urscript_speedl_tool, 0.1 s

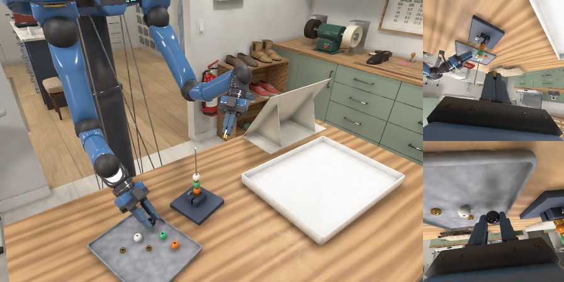R -191 687 638, 60 73 -33, 49 0 87, 28. L 54 489 862, -26 67 -69, 94 0 -35, 5. Base. Camera 730, 0 52 85, 100 0 0

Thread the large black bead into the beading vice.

speedl(in_tool([-0.168, 0.087, -0.124, 0.00, 0.00, 0.00]), a=5) # right
rq_move(195) # right
speedl(in_tool([0.000, 0.000, 0.000, 0.00, 0.00, 0.00]), a=5) # left
rq_move(255) # left
set_base([0.000, 0.000, 0.00])
